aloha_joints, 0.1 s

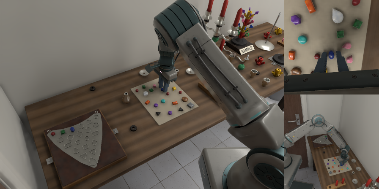R joints 48 59 -35 92 45 44 46, 243 -527 22, 1 0 -100, 52 -86 0, 23. Torso joints 518. Base. Camera 381 229 746, -4 -70 -71, -100 3 2
[0.833, 1.022, -0.604, 1.611, 0.787, 0.766, 0.796, 0.21, 0.518, 0.000, 0.000, 0.000]

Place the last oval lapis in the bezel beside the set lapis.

[0.833, 1.023, -0.603, 1.610, 0.787, 0.766, 0.797, 0.00, 0.518, 0.000, 0.000, 0.000]
